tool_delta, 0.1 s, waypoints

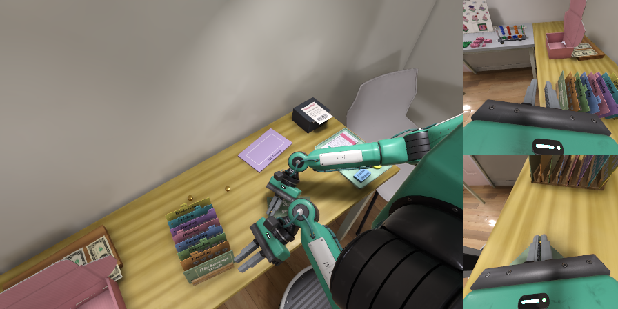R 82 962 464, -48 64 -60, -78 0 63, 4. L -24 775 231, -78 45 -44, -39 19 90, 18. Base. Camera 983, -5 80 60, 100 6 0

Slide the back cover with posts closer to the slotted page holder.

R503494504485500512496 L500500501500501499500 B500500500
